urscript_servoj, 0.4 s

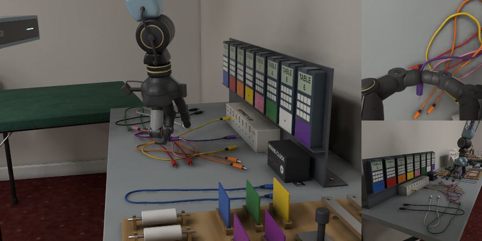R joints 30 51 14 115 -14 16 -84, 614 -141 67, 4 12 -99, 23 96 13, 0, tips 0 -12 158, 30 107 170, 0 8 160, -30 107 169. Torso joints 627. Base. Camera 704 -1193 411, -5 96 -27, 100 4 -3
servoj([0.5216, 0.8917, 0.2509, 2.0085, -0.2396, 0.2730, -1.4651])
rq_move(255)
set_thumb([0.000, -0.012, 0.158])
set_index([0.030, 0.107, 0.170])
set_middle([0.000, 0.008, 0.160])
set_ring([-0.030, 0.107, 0.169])
set_torso([0.627])
set_base([0.000, 0.000, 0.0000])

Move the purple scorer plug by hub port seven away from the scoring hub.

servoj([0.6737, 0.8698, 0.1910, 2.1368, -0.1579, 0.1417, -1.3665])
set_thumb([0.000, 0.002, 0.149])
set_index([0.030, 0.104, 0.171])
set_middle([0.000, -0.014, 0.145])
set_ring([-0.030, 0.104, 0.171])
